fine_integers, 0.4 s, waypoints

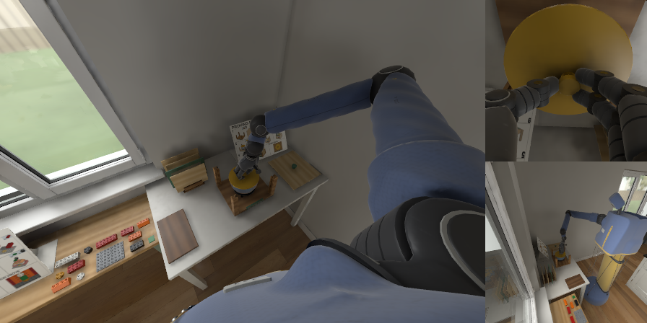R 669 -283 170, 24 7 -97, -17 98 3, 17, tips 0 -19 175, 15 21 177, -15 19 178. Base. Head -23 47. Camera 130 -40 913, 62 -27 -74, -40 -92 0
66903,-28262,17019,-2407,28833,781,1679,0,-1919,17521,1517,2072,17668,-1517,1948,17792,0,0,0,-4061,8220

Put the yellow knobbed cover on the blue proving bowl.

66861,-28299,16478,-2407,28829,778,230,0,717,16224,1517,216,16976,-1517,-578,16698,0,1,1,-4033,8204
